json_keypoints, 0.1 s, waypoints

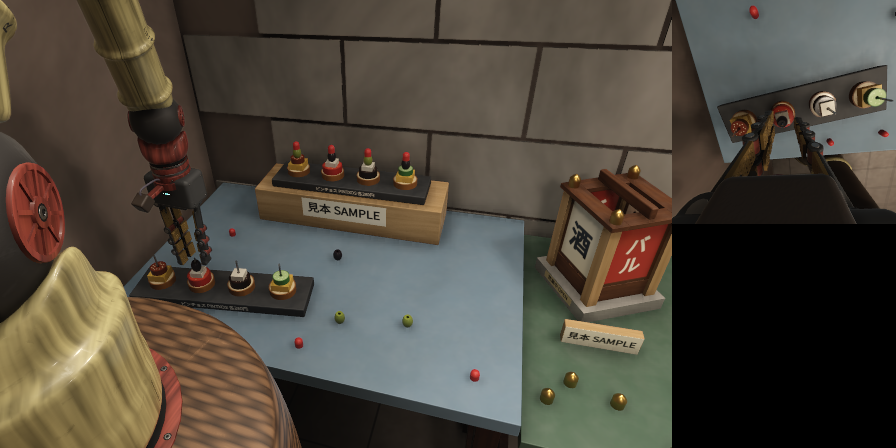R 505 271 104, 1 0 -100, 1 -100 0, 32. Base. Camera -76 -282 685, 75 32 -58, 36 -93 -5
{"arm": {"points": [504.1, 270.6, 224.5, 504.6, 297.0, 104.5, 505.1, 244.8, 104.4]}, "base": [0.0, 0.0, 0.000]}

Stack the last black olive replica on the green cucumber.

{"arm": {"points": [522.9, 248.1, 247.1, 523.2, 277.4, 127.1, 523.8, 219.2, 127.0]}, "base": [0.7, 0.0, 0.000]}
